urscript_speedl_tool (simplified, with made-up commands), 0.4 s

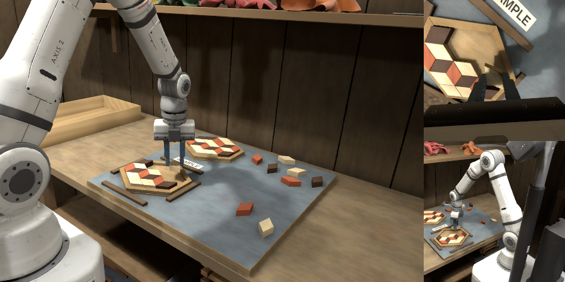R -91 412 860, 0 100 0, 100 0 9, 29. Base. Camera 495, 2 37 93, 100 -4 0

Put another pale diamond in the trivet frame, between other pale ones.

speedl(in_tool([0.095, -0.129, 0.015, 0.00, 0.00, -0.60]), a=5)
rq_move(254)
set_base([0.000, 0.000, 0.000])
